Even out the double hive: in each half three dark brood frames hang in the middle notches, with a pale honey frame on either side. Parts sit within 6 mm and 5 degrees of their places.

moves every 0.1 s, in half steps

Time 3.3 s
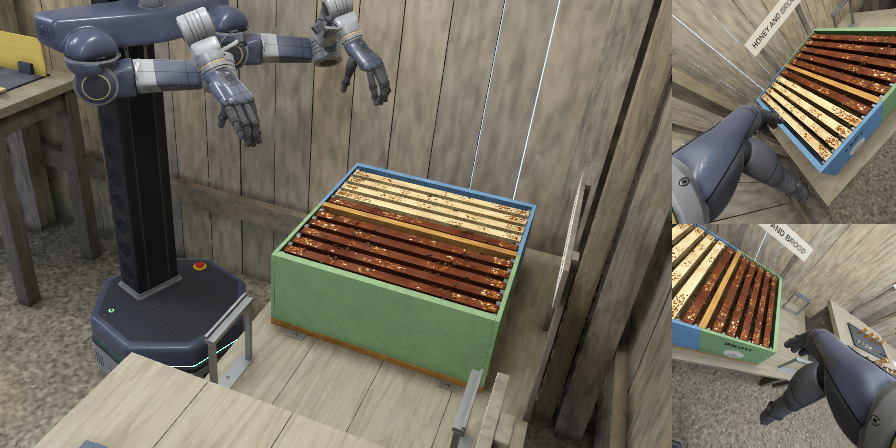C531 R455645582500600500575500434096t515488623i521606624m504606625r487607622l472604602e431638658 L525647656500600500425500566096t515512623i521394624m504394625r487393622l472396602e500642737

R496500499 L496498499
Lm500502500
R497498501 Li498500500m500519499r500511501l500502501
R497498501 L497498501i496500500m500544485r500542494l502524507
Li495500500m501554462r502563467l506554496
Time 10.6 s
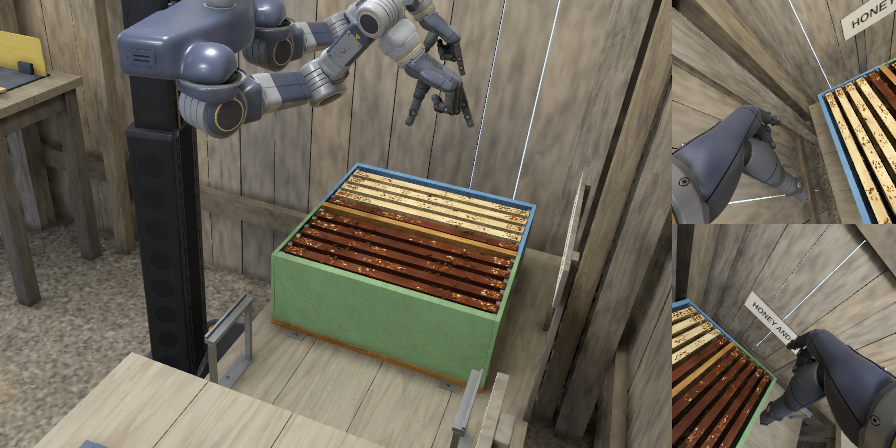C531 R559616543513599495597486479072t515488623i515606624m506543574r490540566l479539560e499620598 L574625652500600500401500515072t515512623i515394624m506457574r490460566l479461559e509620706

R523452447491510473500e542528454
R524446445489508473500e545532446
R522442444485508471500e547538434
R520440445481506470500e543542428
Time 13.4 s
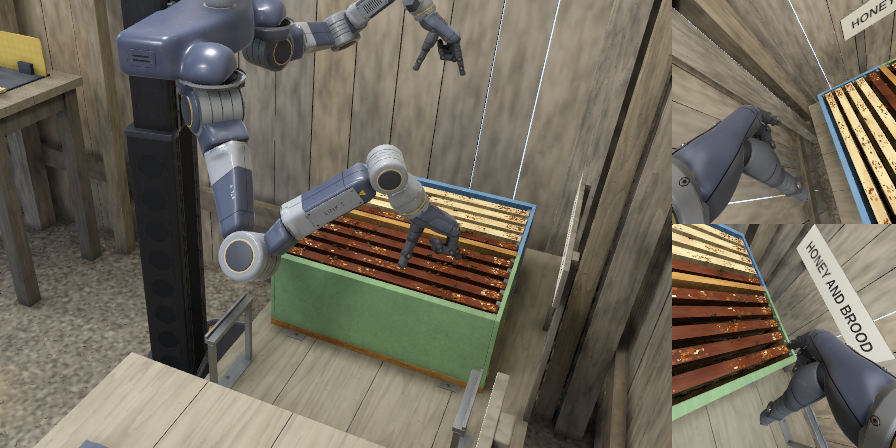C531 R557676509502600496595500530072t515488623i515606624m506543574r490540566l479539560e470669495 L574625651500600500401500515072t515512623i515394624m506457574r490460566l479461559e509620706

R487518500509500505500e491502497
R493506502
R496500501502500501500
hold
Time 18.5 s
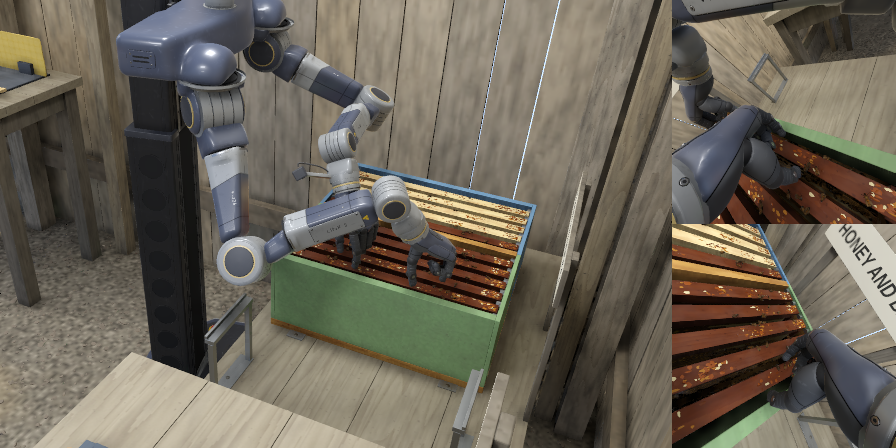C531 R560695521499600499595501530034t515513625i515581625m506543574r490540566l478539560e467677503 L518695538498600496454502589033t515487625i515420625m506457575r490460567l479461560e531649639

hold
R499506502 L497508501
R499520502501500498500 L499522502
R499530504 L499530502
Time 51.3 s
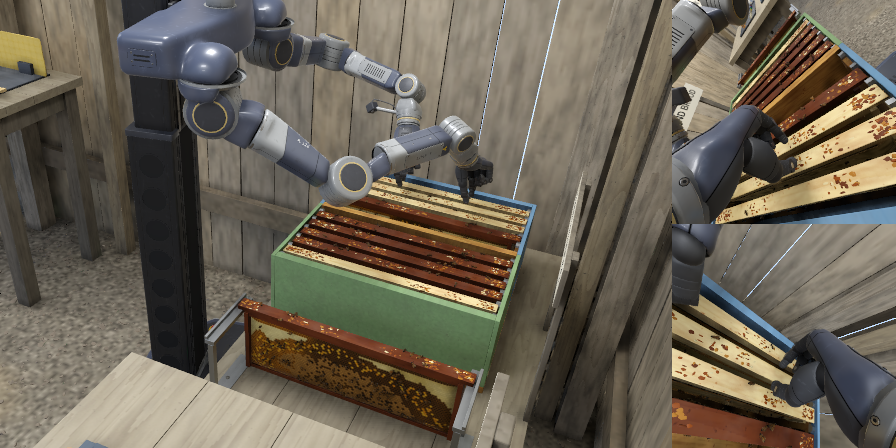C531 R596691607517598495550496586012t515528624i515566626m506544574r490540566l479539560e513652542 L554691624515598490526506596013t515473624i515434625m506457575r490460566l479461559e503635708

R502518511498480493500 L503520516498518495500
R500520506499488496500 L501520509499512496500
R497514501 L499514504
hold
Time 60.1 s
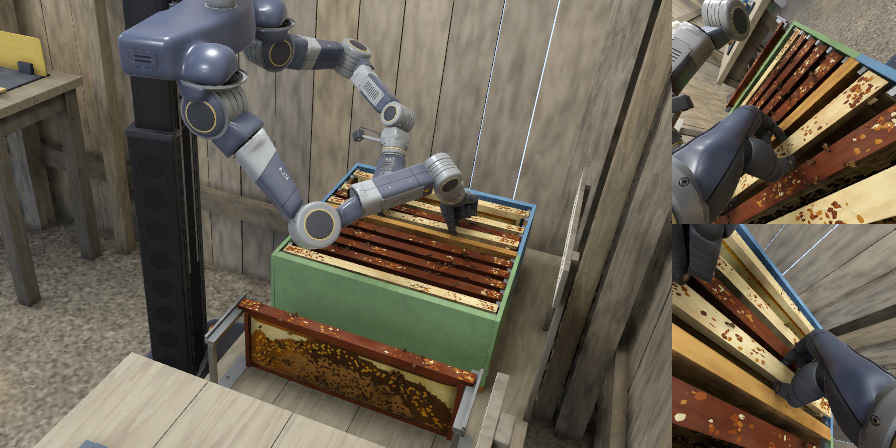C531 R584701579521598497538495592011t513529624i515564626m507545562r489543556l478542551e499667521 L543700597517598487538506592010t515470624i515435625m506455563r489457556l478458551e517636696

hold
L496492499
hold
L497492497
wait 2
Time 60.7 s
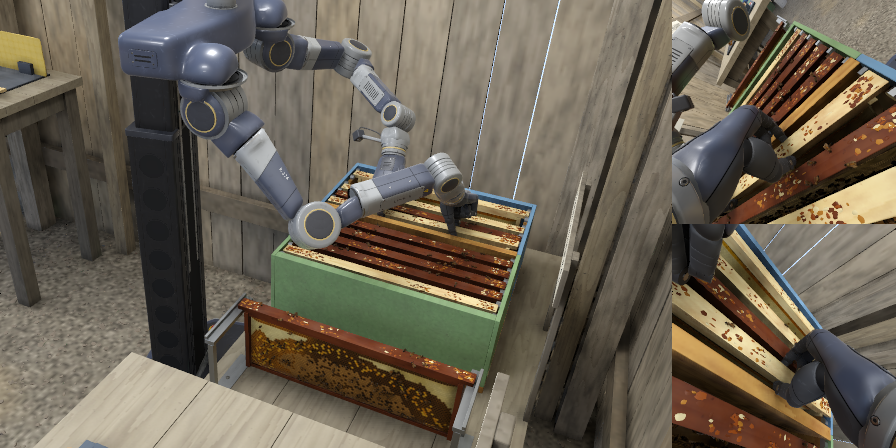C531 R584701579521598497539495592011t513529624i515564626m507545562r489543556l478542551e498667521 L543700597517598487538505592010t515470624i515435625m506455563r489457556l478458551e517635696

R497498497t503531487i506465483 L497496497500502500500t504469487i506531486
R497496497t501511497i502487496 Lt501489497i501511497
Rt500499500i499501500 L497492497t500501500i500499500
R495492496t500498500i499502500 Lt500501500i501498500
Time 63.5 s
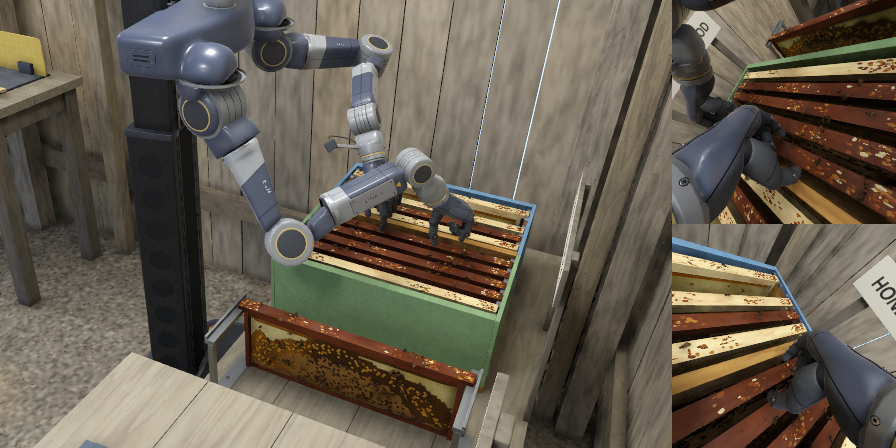C531 R577695561502600504595497530034t515513624i515580625m507543574r490540566l478539560e487675518 L535695578500600501454499589034t515487624i515420626m506456574r490460566l479461560e531628678

hold
hold
R500498500 L497500501
L499500502
L499500502
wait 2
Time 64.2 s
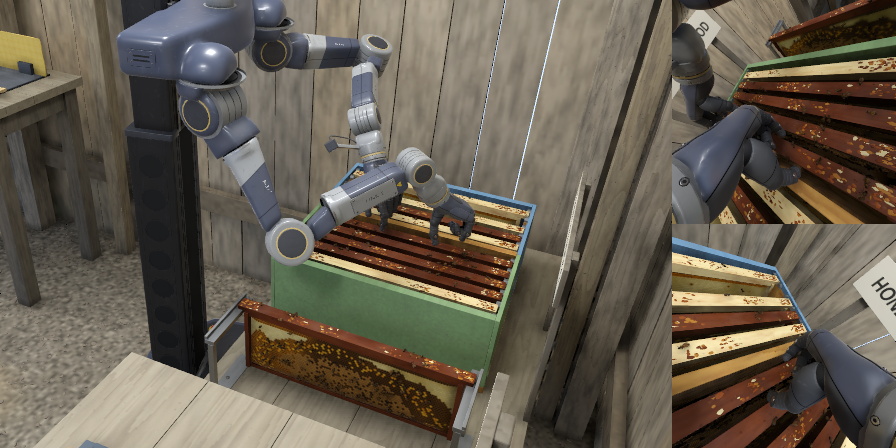C531 R577695561502600504595497530034t515513624i515580625m507543574r490540566l478539560e487675518 L536695578500600501454500589034t515487624i515420626m506456574r490460566l479461560e531628678

hold
R497514501 L497514501
R499528502 L497528501
R500530500 L497530501e499514496
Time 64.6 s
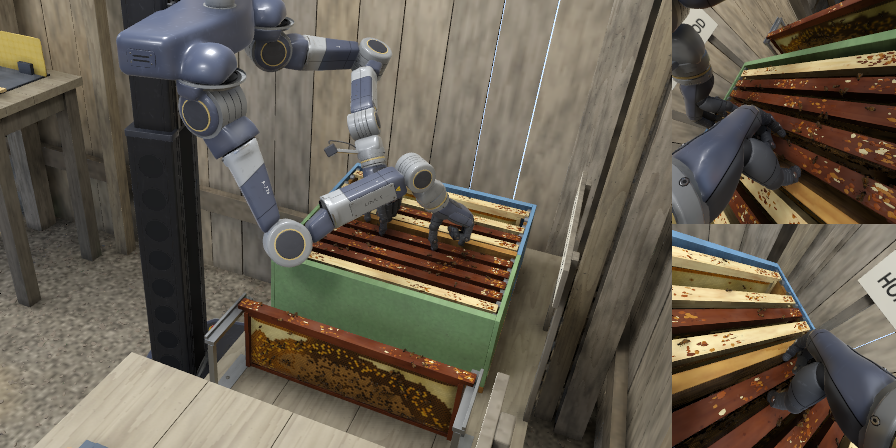C531 R577699561502600504595497530034t515513624i515580625m507543574r490540566l478539560e486676519 L535699579500600501454499589033t516486624i515420626m506456574r490460566l479461560e531630678

R498524499t500501500i500499500 L497524501t499500500i500502499
R496520499t500506500i501494500r500500499l501500499 L498518499t499499501i500501500
R497514501t500510499i501490499m500500497r500500497l501500497 L499516502
R497512501501500503500t500507499i501492499 L499512502
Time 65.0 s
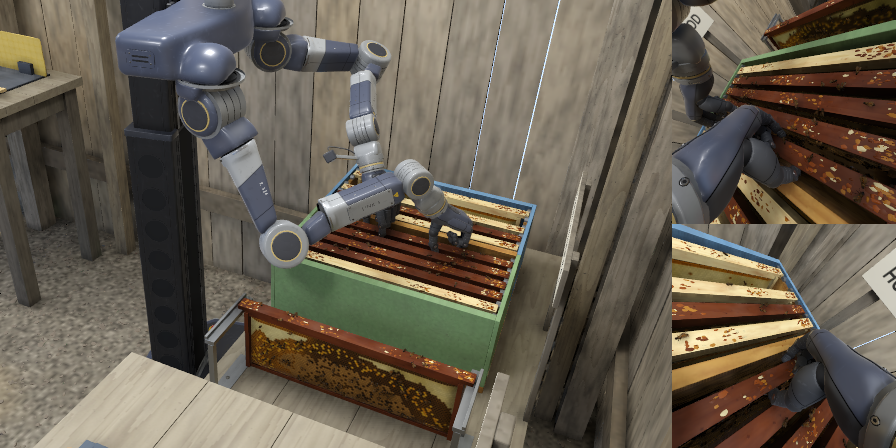C531 R577702561503600504595496530027t514518624i515576625m507543572r490540564l479539558e484677519 L535702578500600501454500589031t516485625i514422626m506456574r490460566l479461560e531632677

Rm500500497r500500497l500500497 Lt499500500
Rt502503500i500497500m500500497r500500497 Li501499500
Rt503505500i501495500r500501498l500501498 Li501505500
Rt503514498i501487498m500501498 Li500506500
Rt504524494i503477494m500501498r500501498l500501498 Lt499498500i500501500
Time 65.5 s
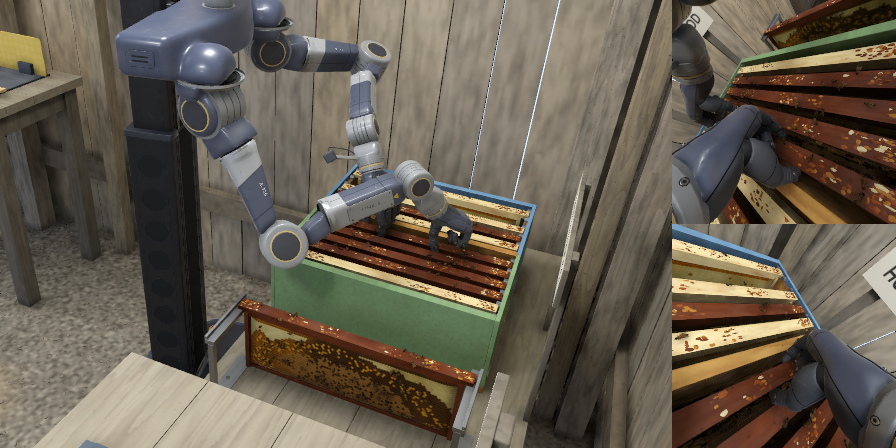C531 R577702561502600505595496530026t514519624i515575625m507543568r490541561l479540555e484678519 L535702578500600501453499589031t515486625i515424626m506456574r490460566l479461560e531632677

Rt505527493i503473493m500500497r500501498l500501498 Lt500487498i501509498m500500499r500500499l500500499
Rt507527493i503472492m500500497r500501497l500501498 Lt501475495i502519495m500500497r500500497l501500497
Rt510525493m500500497l500501498 Lt502468492i503527493
Rm500501498r500501498 Li503525493m500500497r500500497l501500497
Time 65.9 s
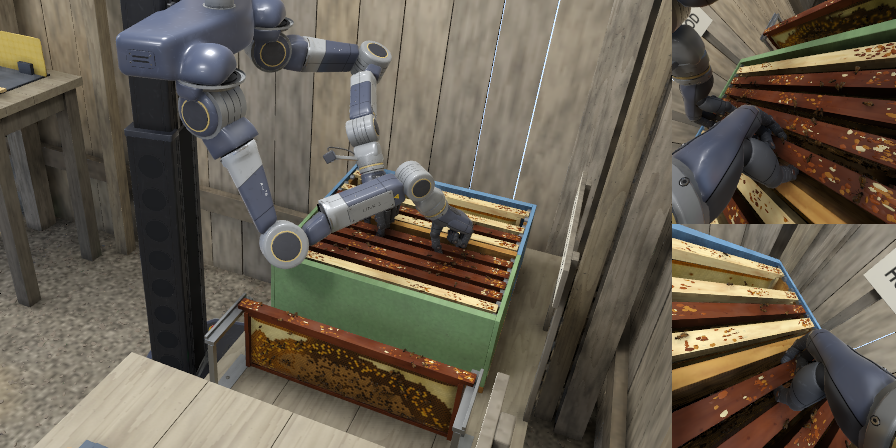C531 R577703561502600505595496530019t510524623i516572625m507544565r490542558l478542552e484678519 L535703578500600501454499589023t512481624i515428625m506456572r490460563l479461557e531632677

Rt512524493m500501498l500500499 Lt506471492i503526492m500500497r500500497
Lt509473492m500500497l500500498
Lm500500497r500500497l500500498
Rt513524493r499501499
R497502501 L501502504t511474493m500500497r500499497l500499498
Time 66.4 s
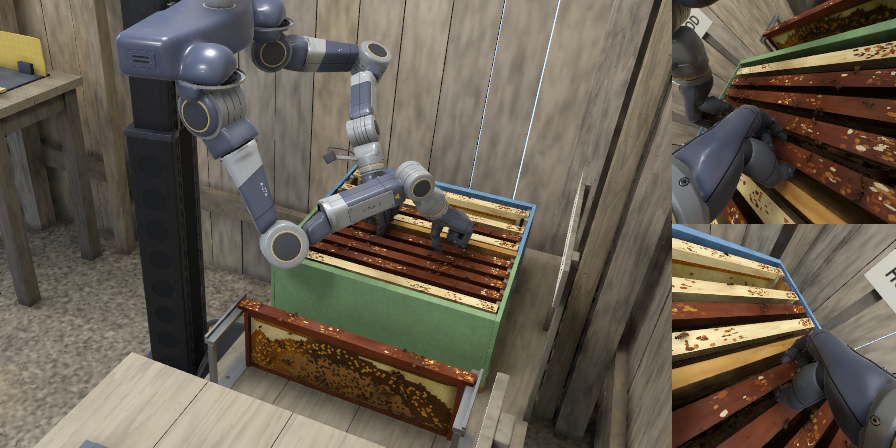C531 R577703561502600505595497531020t510524623i516572625m507545563r490543556l478542551e484677519 L535703578501600501455500589019t510477623i516430625m506456567r490460559l479461554e530632677

R497492501t514524493i502475493 L501492504
R497478501 L499478504t512474493m500500497l500499498
R497460501t515525492 L499460504
R498442499 L499444502t513474492m500499498r500499499l500499499
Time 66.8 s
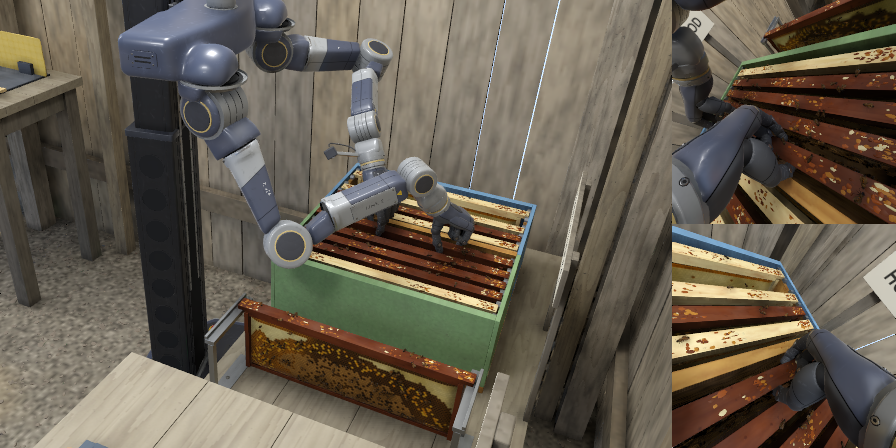C531 R577699561501600505595498531020t511524624i516572625m507545563r489543556l478542551e486676519 L535699579500600501455499589019t510477624i516430625m506456564r490459557l478459552e531630678

R496424499 L498426499e506450500
R497408501 L498410499t515473492r499499499l500499499e506436502
R497396501t516526492 L498396499e503432503
R498392499e527474497 L498392499e499436504
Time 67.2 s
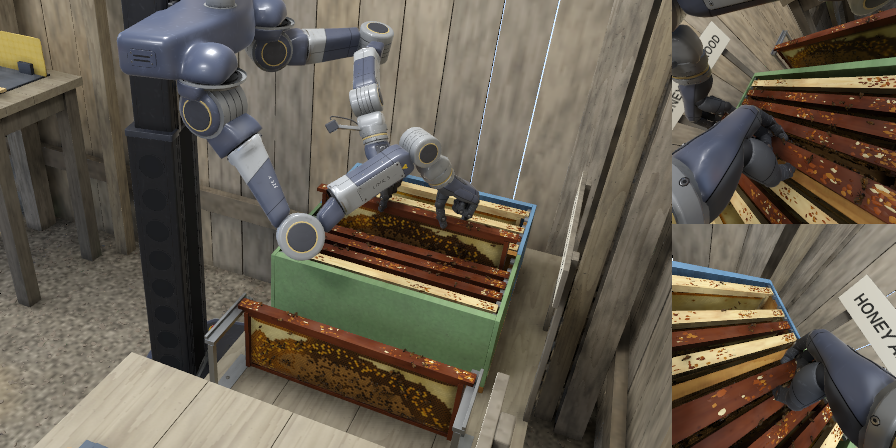C531 R577681561501600504595497531020t511523624i516572625m507545563r489543556l478542551e493669517 L535681579500600501455499589020t510478624i516430625m506455563r490458556l478458551e531617679

R497400501500506500500e548452492 L498400499t516473492i502523493r500498500e497442501
R497410503 L497410501e494450500
R501418504t517527491 L501416504e491458507
R504424512 L503422510t516473491e488464515
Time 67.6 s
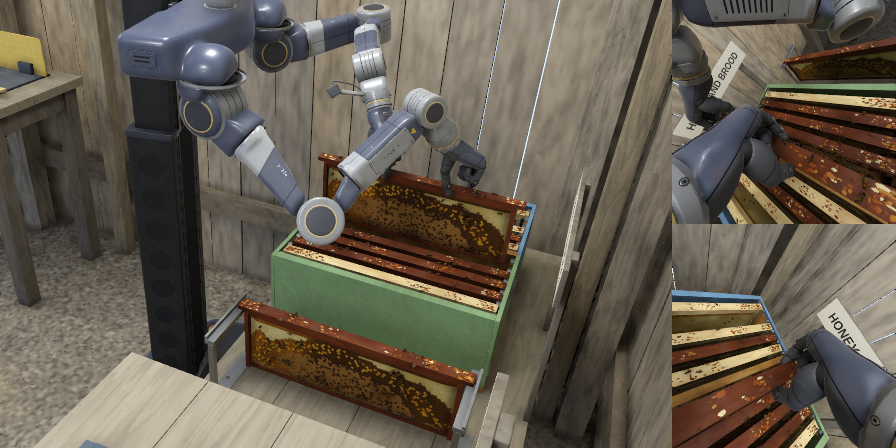C531 R577661562501600504595497531020t511523624i516572625m507545563r489543556l478542551e503659515 L535661579501600501455499589020t511478624i517430625m506455563r490457556l478458551e530606681

R510438531 L511438529e480474527
R518454551 L520454552t517473491e468488546
R527472572 L527472572e459506560
R531486584 L533486584e451522570
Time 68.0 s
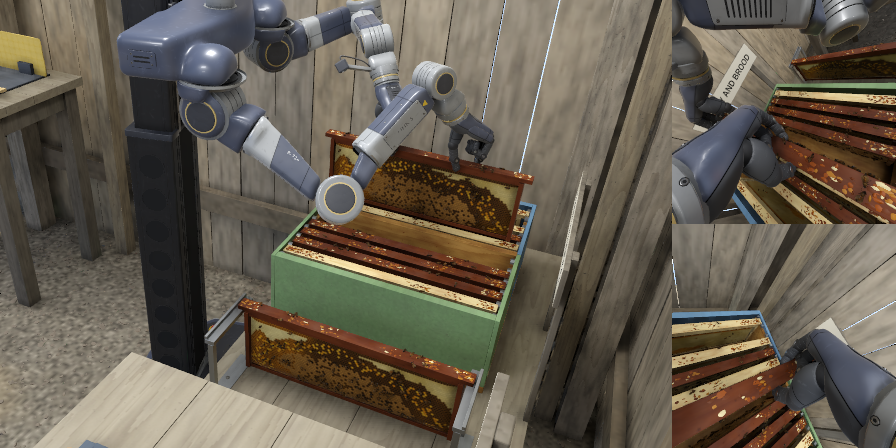C531 R582651572501600504595498531020t511523624i516572625m507545563r489543556l478542551e511650522 L540651589501600501455500589020t512478624i517430625m506455563r490457556l478458551e523603691

R534492593 L536494594e443526571
R537494598 L537496598e438528565
R537496598 L537498598e442534554
R536498594 L536498594e446528544
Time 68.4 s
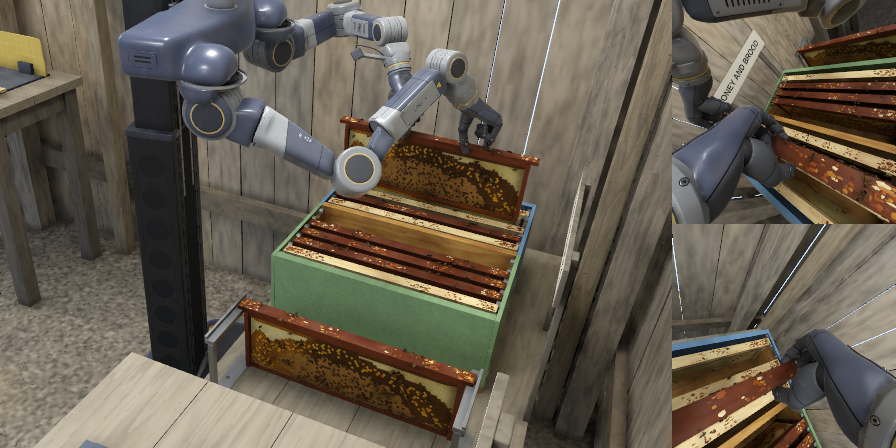C531 R591651593501600504595498531020t511523624i516572625m507545563r489543556l478542551e518642536 L549651611500600500456500590020t512478624i517430625m506455563r490457556l478458551e510611706

R532502582 L532504582e454526534
R525510566 L525510566e463524525
R515514541 L517514542e478516513
R508516520 L508516520e489512507
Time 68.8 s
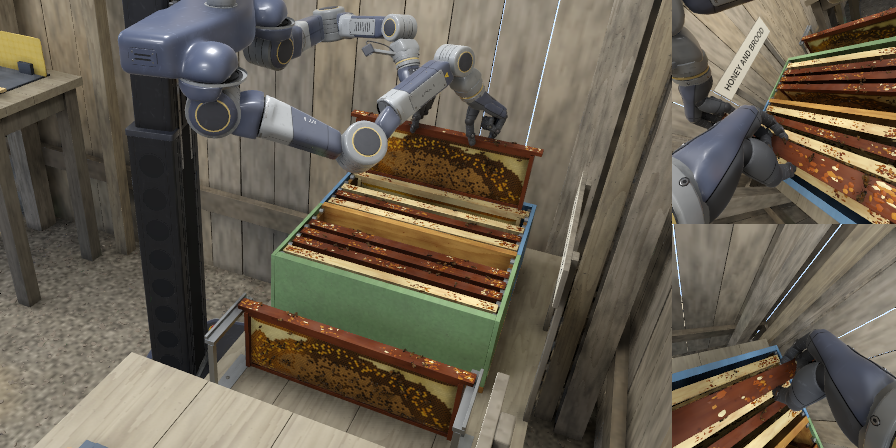C531 R597654609501600504595498531020t511523624i516572625m507545563r489543556l478542551e520636548 L555654626500600500456500590020t512478624i517430625m506455563r490457556l478458551e501617712

R501510504 L501510504e497506501
hold
R497496497
R496496499
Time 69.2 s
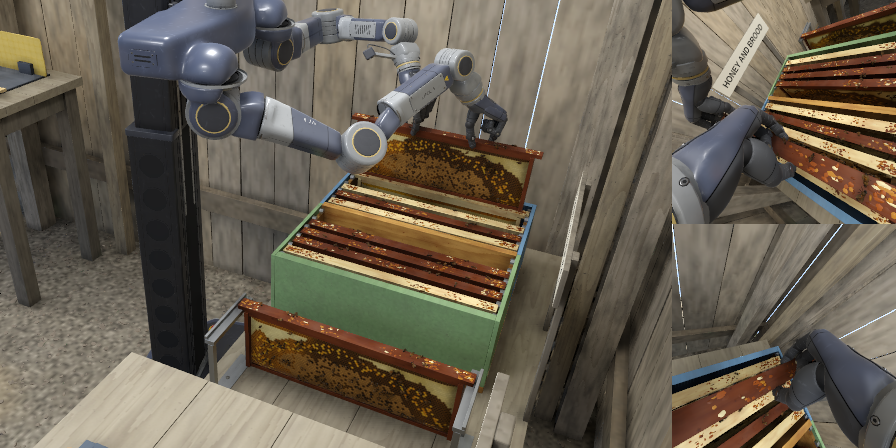C531 R598656609501600504595497531021t511523624i516572625m507545563r489543556l478542551e520636549 L555656627500600501456500590020t512478624i517430625m506455563r490457556l478458551e500618712

R496496499500506500500
hold
L497494497
R497494497500506500500
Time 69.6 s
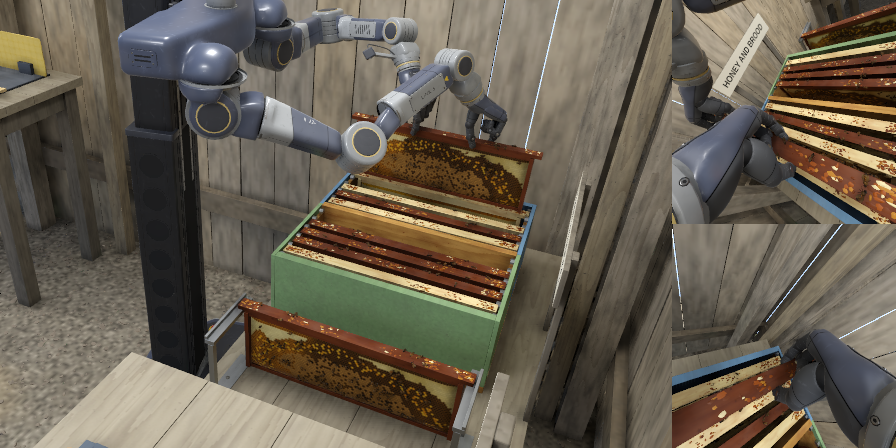C531 R598656610501600504595498530021t511523624i516572625m507545563r489543556l478542551e520636549 L555656627500600501456500590020t512478624i517430625m506455563r490457556l478458551e500618712

hold
L497496497
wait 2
R496510499 L496510499
R496526499 L496526499
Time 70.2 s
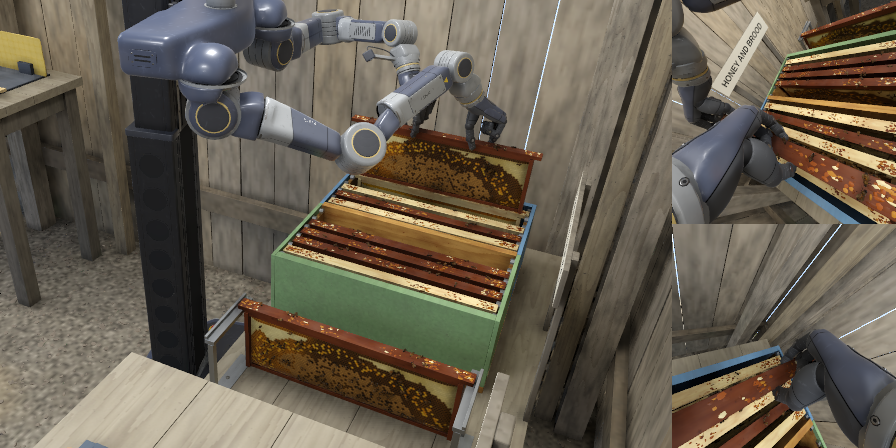C531 R598658610501600504595498530021t511523624i516572625m507545563r489543556l478542551e519637549 L555658627500600501455500590020t512478624i517430625m506455563r490457556l478458551e500619712

R496542499 L499542497
R499550497 L499554497e495522502
R497568497 L496568499
R496582499 L496582499
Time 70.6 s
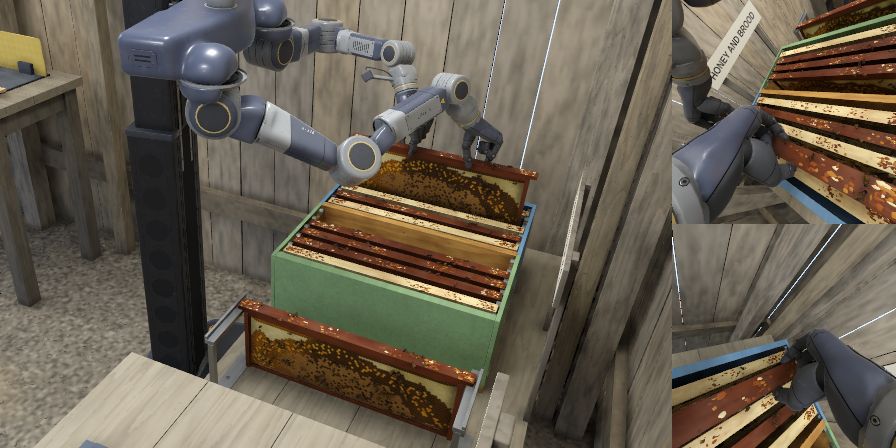C531 R598672610501600504595498530021t511523624i516572625m507545563r489543556l478542551e517644548 L556672627500600501456500590020t512478624i517430625m506455563r490457556l478458551e499625712

R496590499 L496588499e493546495
R496588499 L496588499e494542494
R496576499 L496578499e495540492
R496562499 L496564499e495536492
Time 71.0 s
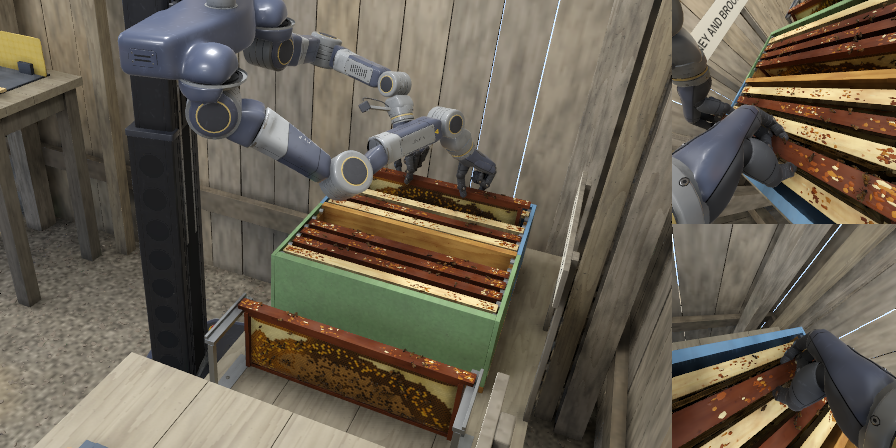C531 R598690610501600504595498530021t511523624i516572625m507545563r489543556l478542551e513652548 L555690627500600501456500590020t512478624i517430625m506455563r490457556l478458551e497635711

R496544499 L496544499e498522493
R497532497 L496530499
R499524497 L498524499
R497520497 L498522499
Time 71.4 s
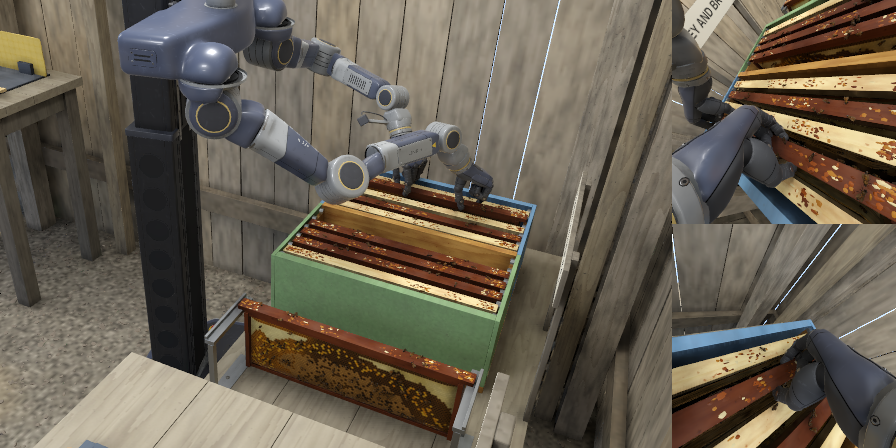C531 R598700610501600504595498530021t511523624i516571625m507545563r489543556l478542551e511655549 L555700627500600501456500590020t512478624i517430625m506455563r490457556l478458551e496640710

R496516499 L498518499
R496516499 L496516499
R498508499
L498500499
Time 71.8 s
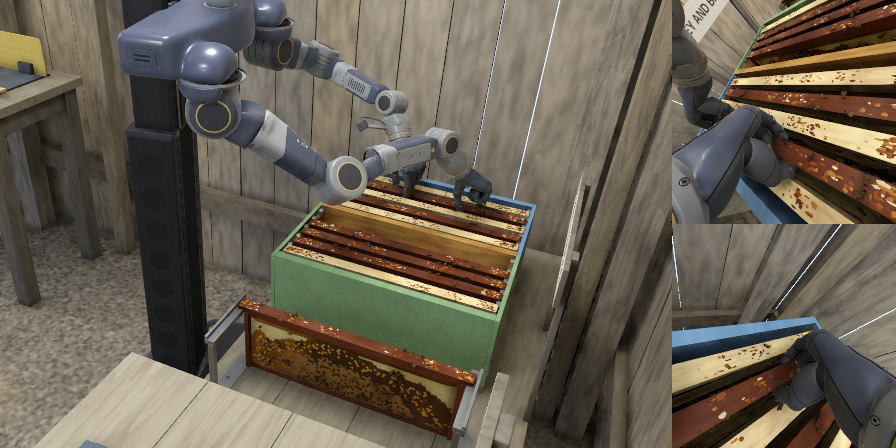C531 R598702610501600504595497530021t511523624i516571625m507545563r489543556l478542551e511656549 L555703627501600500455500590020t512478624i517430625m506455563r490457556l478458551e496642710

hold
hold
R499502497500500500500t513521494i501482495 L498502499t513479495i501519495
R499500497t505507499i500494499 L498500499t505493499i500506499
R496498499t500499500i500501500 Lt500501500i500499500
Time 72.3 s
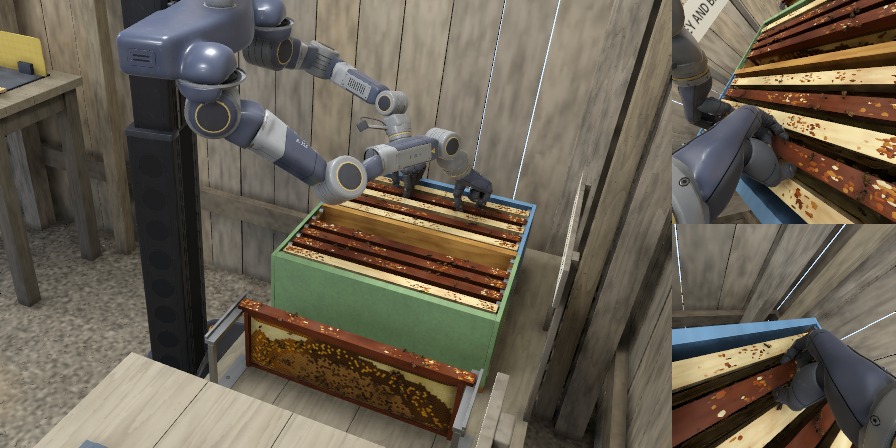C531 R598702610501600504595497532021t511522624i516571625m507545563r489543556l478542551e511656549 L555703627501600500455500589021t512478624i518430625m506455563r490457556l478458551e496642709

Rt500498500i500502500 L498498499t500502500i499498500
R499494497t501497500i500503500 L498494499t501503500i500497500
R499488497t501496500i500504500 L498490499t502504500i500496500
R497476497t503494500i499505500m500499505r500498503l501498502 L498476499t503505500i499495500m500501505r500502503l501502504
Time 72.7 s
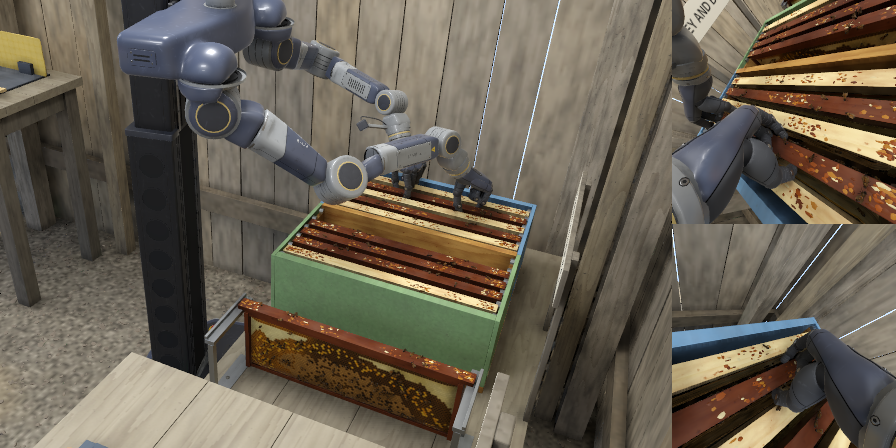C531 R598702610501600504595498530027t510518624i517576625m507545563r489543556l478542551e511656549 L555702627500600501454500589027t512482624i518426625m506455563r490457556l478458551e496642710

R497462497t505504501i498497500m500499511r501497510l501497508 L499462497501502498500t504495501i497498500m500501512r500503510l501503509
R496456494497490497500i499489500l501498508 L496456494501510498500t502494501i497499500e511474504
R493456491495478496500t502504500i499495500 L493458489501520496500t501499500i499500500m500500506
R491468488494472498500t501513498i501490498m500500501r500501500l500501500 L492468487502528494500t501490498i501512498m499500500r500500501l500499500
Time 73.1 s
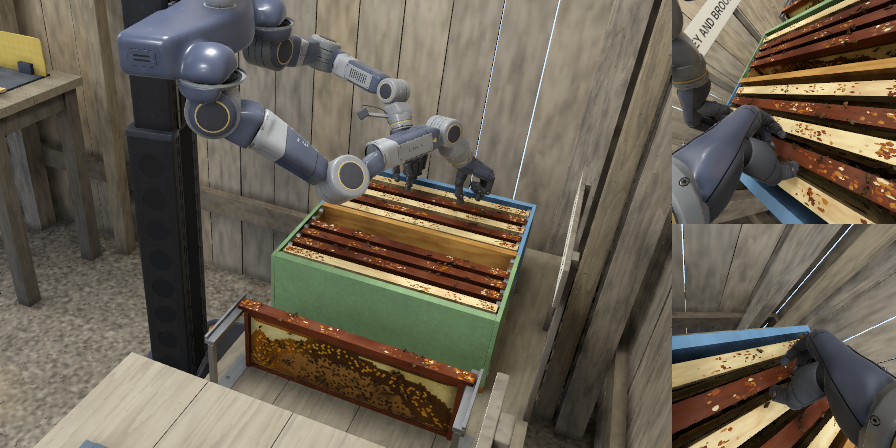C531 R597693609503600502593497538021t515521624i515570625m507544573r490540566l479539559e512654547 L555693626502600501461500592024t515479625i515423625m506456574r490460566l479461559e498637710

R492480487493470495500t500503500i500497500m500500501r500500501l500500501 L491480484500532494500t500496500i500503500m499500500l501500500
R490488486494468494500t500502500r500500501 L491490484498534493500i500504500m500500501
R490494486494466494500t500504499i500496499r499500500l501500500 L490494486498534493500t499499501i499502501m501500501l500500501
R490496486494466494500t501516496i502484495m500500497r500500497l501500497e503496480 L490496486498532493500t500498500
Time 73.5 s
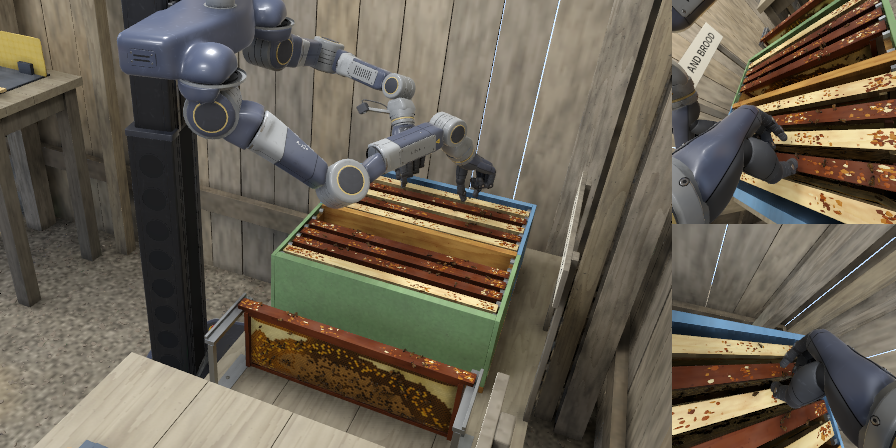C531 R596690606507600498580496559012t515528624i515566625m507544574r490540566l479539560e512655543 L554691623508600499486502599017t515475625i515429625m506457574r490460566l479461559e500638709

R490498486494468494500t500501500i500498500m499500500r500500499l500500499 L492498487498532493500i500504500
R491498484494468494500t501505499i501495499m500500499r500500499l500500499 L492500487499534491500t501490498i501509498m500500499r500500499l500500499e517504489
R490502486494468494500t500491503i499509503m500500502r500500502l500500502 L490500486499534491500t500499500i500501500m499500500r500500501l501500500
R490502486495468492500 L492502487496532492500t500502500i500499500r500500501
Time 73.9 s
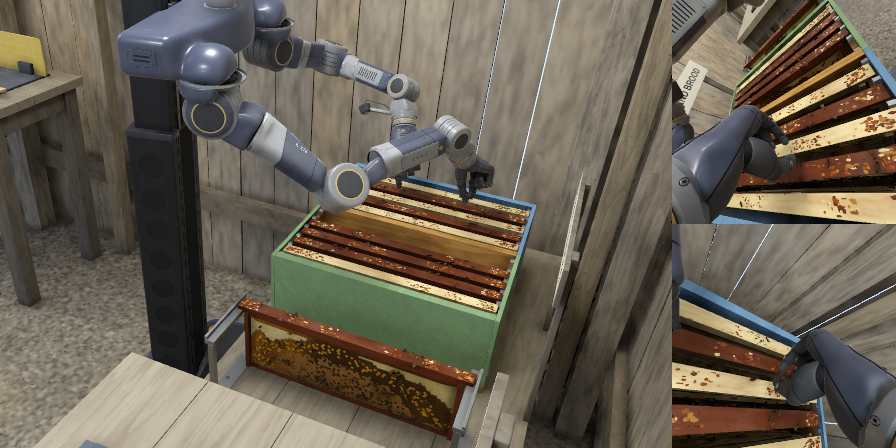C531 R594691603513599496563496578003t516533623i516559624m507544573r490540565l479539559e512655539 L552691620513599496511503599007t516468624i516436625m506457574r490460566l479461559e503639707

R488504485495468492500t499494501l500500501 L492506487496532492500
R490510486496470492500 L492510487496530492500
R491514488498474493500 L493512489496526494500
R493518489498482495500 L494516494498518495500
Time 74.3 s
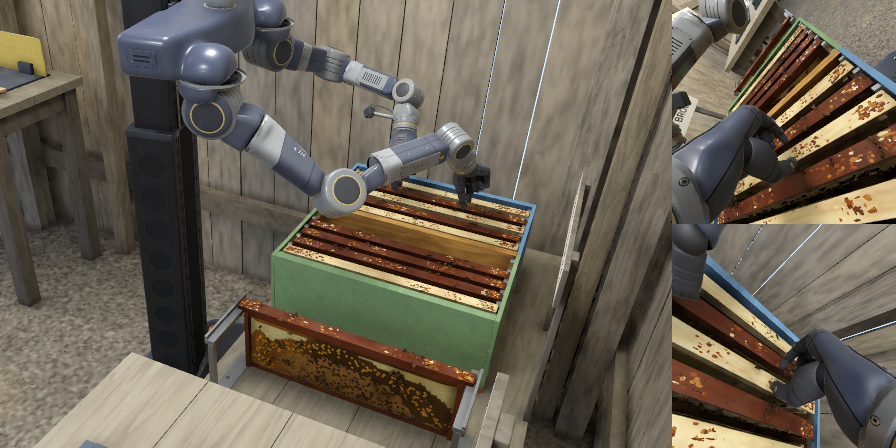C531 R593693600520598496544495590012t515528624i515565626m506544574r490540566l479539560e510657536 L551693617516598489533505594012t515473624i516434625m506457574r490460566l479461560e504643704

R495518492499488497500 L496520494499510497500e505506493
R495512496 L495514496500506500500
hold
R498500499500500500500
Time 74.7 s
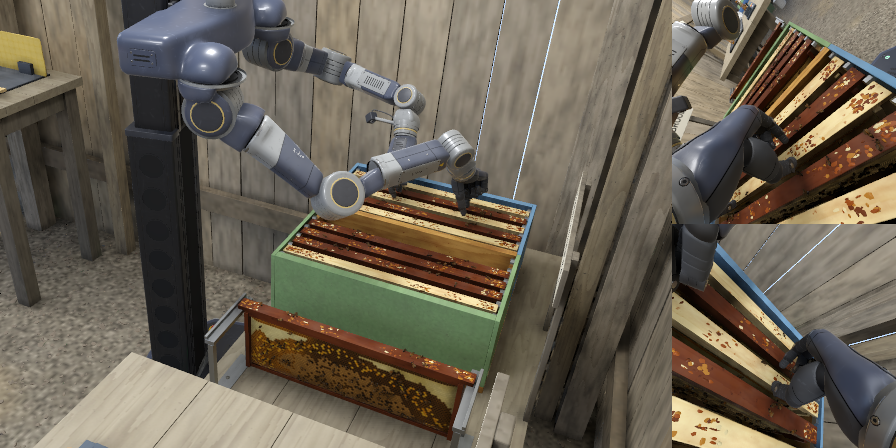C531 R593696600521598497539495592012t515528624i515566626m506544574r490540566l479539560e510658536 L551696617517598487539505592012t515473624i516434625m506457574r490460566l479461560e505644703

hold
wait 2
R497498497
L500498500
R497498497
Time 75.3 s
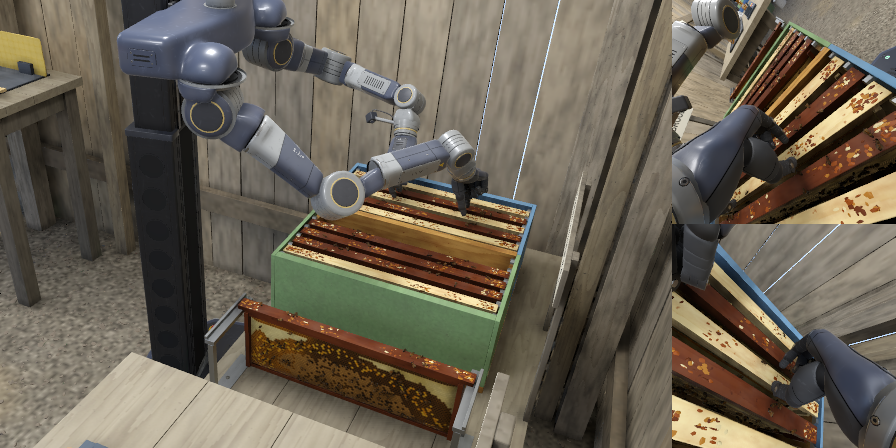C531 R593696599521598497538495592012t515528624i515566626m506544574r490540566l479539560e510658536 L551696617517598487539505592012t515473624i516434625m506457574r490460566l479461560e505644703

hold
hold
R496512499 L497512497501500498500
R496528499 L497528497
R496530499 L498530499
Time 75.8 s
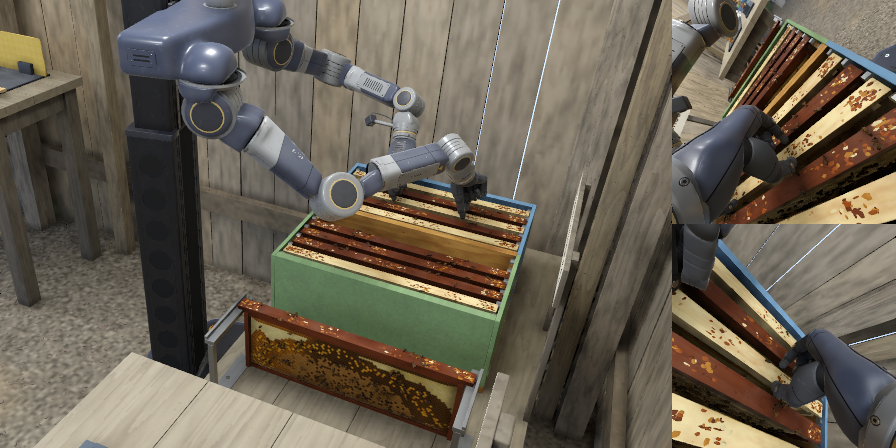C531 R592699599521598497539495592012t515528624i515566626m506544574r490540566l479539560e509659536 L551699617517598488539505592012t515473624i516434625m506457574r490460566l479461560e504646703

R498524499 L498524499
R499520497 L498520499t500499500
R497516497 L498516499500500500500t500494499i500505499m500500499r500500499l500500499
R499514497 Lt501489498i501509498m501500497r500500497l500500497
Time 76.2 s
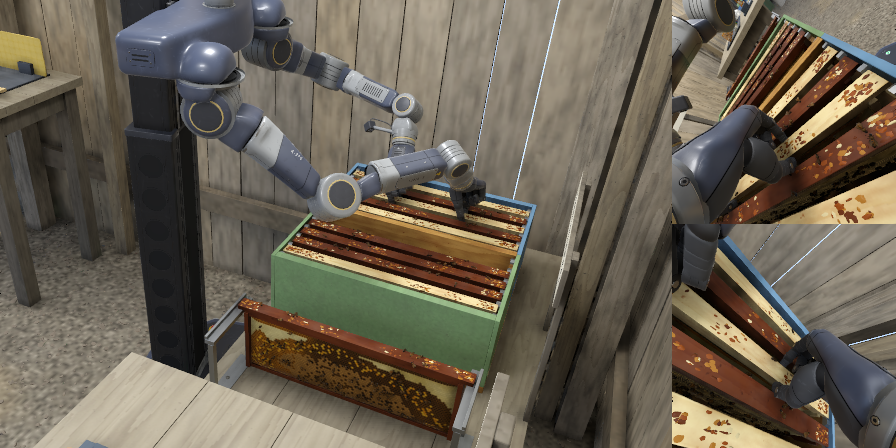C531 R592702599521598497539495592013t513527624i515566626m506544574r490540566l479539560e508659537 L551702617518598487538505592012t514472624i515434625m506457574r490460566l479461560e504648702

Rt503507499i501492498 Lt504478493i503520493
Rt504524493i504476491m500500497r500500497l500501498 Lt506465485i506532485m500500497r500500497l501500497
Rt506538484i507464482l501500497 Lt507460480i507538480m500500497r500500497
Rt506542479i507460478m500500497r500500497l501500497 Lt507460480m500500497r500500497l501500498
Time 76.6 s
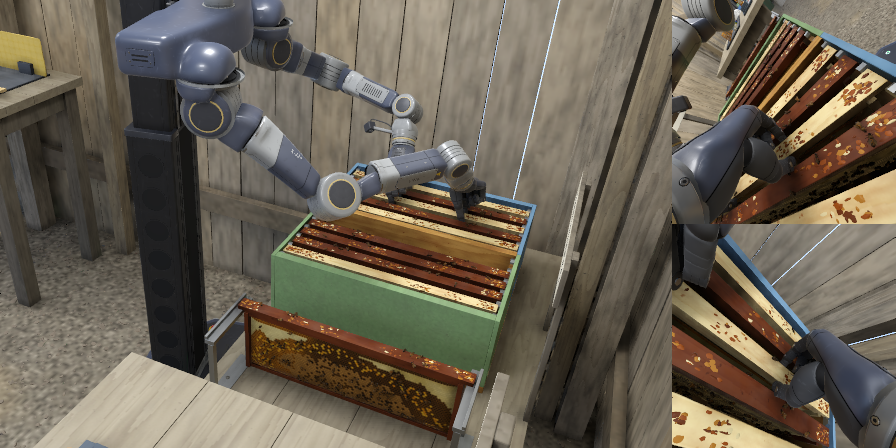C531 R593702599521598496539495592011t514528624i516564625m507544572r490540564l479539558e509659537 L551702617518598487538505592009t514470624i515435624m507456570r490460562l479461556e504648702

Ri507461478m500500497r500500497l501501498 Lm500500497r500500497l500500498
R499510497m500500497r500500497l501500498 Li507538480m500500497r500500497l500500498
Rm500500497r500500497l500500498 Lm500500497l500500498
Rt507540480m500500497r500500497l500500498 Lm500500497r500499498l500499498
